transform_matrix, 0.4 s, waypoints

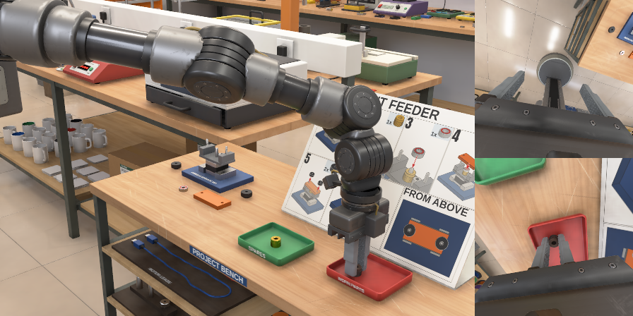R 415 -766 21, 0 0 -100, 100 -10 0, 18. L 373 104 333, 0 0 -100, 0 -100 0, 110. Base. Camera -421 -1260 596, 68 64 -36, 68 -73 -1
right matrix: 0.098 0.995 0.002 0.415 0.995 -0.098 -0.001 -0.766 0.000 0.002 -1.000 0.021; gripper: 0.018
left matrix: 1.000 0.001 0.000 0.373 0.001 -1.000 0.000 0.104 0.000 0.000 -1.000 0.333; gripper: 0.110
base: 0.000 0.000 0.000

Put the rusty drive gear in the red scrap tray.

right matrix: 0.098 0.995 0.000 0.416 0.995 -0.098 0.000 -0.767 0.000 0.000 -1.000 0.021; gripper: 0.033
left matrix: 1.000 0.001 0.000 0.373 0.001 -1.000 -0.001 0.104 0.000 0.001 -1.000 0.333
